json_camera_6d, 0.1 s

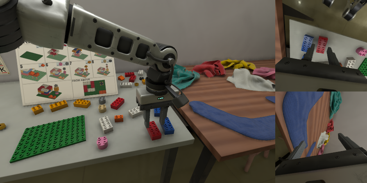R 441 33 348, 0 -9 100, -44 -89 -8, 110. L 55 98 404, 0 87 50, -97 13 -23, 41. Base. Head 0 30. Camera 336, 0 -87 -50
{"right": {"position": [0.441, 0.033, 0.348], "rotation": [-0.896, 0.443, 0.041, -0.444, -0.892, -0.080], "gripper": 0.110}, "left": {"position": [0.055, 0.098, 0.404], "rotation": [0.261, 0.484, -0.836, -0.965, 0.130, -0.226], "gripper": 0.041}, "base": [0.000, 0.000, 0.000], "head": [0.000, 0.524]}

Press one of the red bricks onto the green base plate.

{"right": {"position": [0.441, 0.033, 0.348], "rotation": [-0.896, 0.443, 0.040, -0.445, -0.892, -0.080], "gripper": 0.110}, "left": {"position": [0.054, 0.101, 0.406], "rotation": [0.260, 0.484, -0.836, -0.966, 0.131, -0.225], "gripper": 0.041}, "base": [0.000, 0.000, 0.000], "head": [-0.002, 0.523]}
